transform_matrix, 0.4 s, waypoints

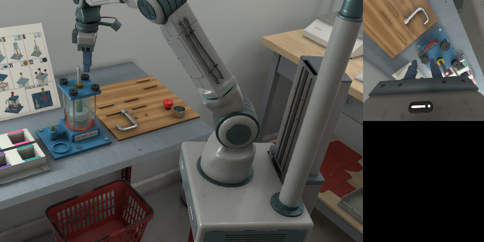R 462 -334 1082, 0 0 -100, 7 100 0, 33. Base. Camera 406 967 1750, -17 -82 -55, -99 13 12
matrix: -0.997 0.073 0.002 0.462 0.073 0.997 -0.001 -0.334 -0.002 0.000 -1.000 1.082; gripper: 0.033
base: 0.000 0.000 0.000

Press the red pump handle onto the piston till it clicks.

matrix: -0.997 0.072 0.001 0.334 0.072 0.997 0.001 -0.384 -0.001 0.001 -1.000 1.022; gripper: 0.049
